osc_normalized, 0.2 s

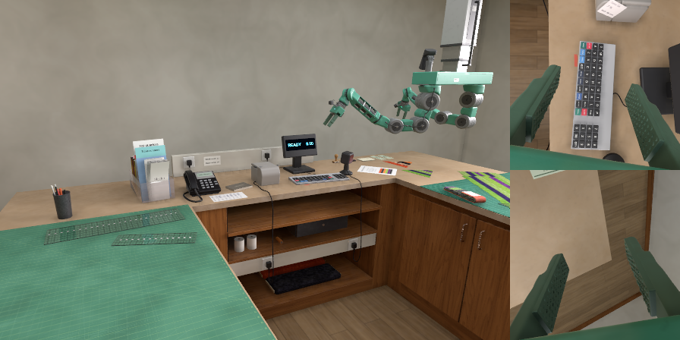R 599 -232 368, 37 -21 -91, 93 0 38, 62. L 271 845 402, 19 56 -81, 95 -31 1, 72. Base. Camera -1544 2276 688, 87 -43 -26, -44 -90 0

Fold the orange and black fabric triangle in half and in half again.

[-0.091, 0.010, -0.169, 0.041, 0.048, 0.007, -0.18, 0.135, -0.193, -0.088, -0.134, -0.076, 0.157, -0.38, 0.000, 0.000, 0.000]
